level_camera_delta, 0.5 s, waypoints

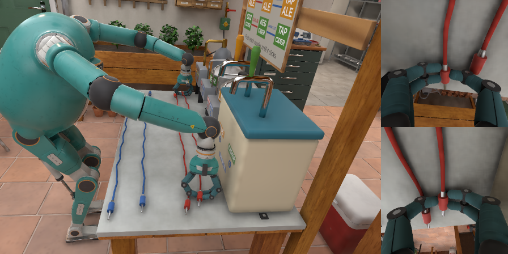R 81 596 599, -1 98 -20, 100 0 -2, 14, tips 0 -19 130, 12 13 131, -12 12 131. L 2 596 1433, -5 98 20, -97 0 -24, 11, tips 0 16 128, 12 -13 129, -12 -12 130. Base. Camera 1359, 4 49 87, 100 -8 0

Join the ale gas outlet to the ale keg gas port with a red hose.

R498481505500500500486t500520487i500483491m500485491 L499482500500500500489t500488493i500511496m500510495 B500500500
